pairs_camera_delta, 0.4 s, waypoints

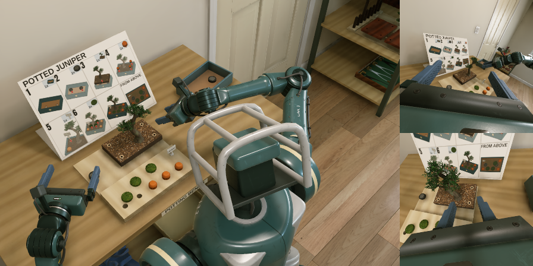R -118 -58 1384, -67 18 72, 46 -66 60, 49. L -321 97 1064, 8 -69 72, 100 3 -8, 110. Base. Camera 1957, 0 -67 -74

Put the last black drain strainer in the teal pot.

R: position x=-92 y=+99 z=-67 rotation rx=-0.9 ry=-6.5 rz=-10.3 | L: position x=+0 y=+0 z=+0 | base forward=+0 left=+0 turn_left=+0.0
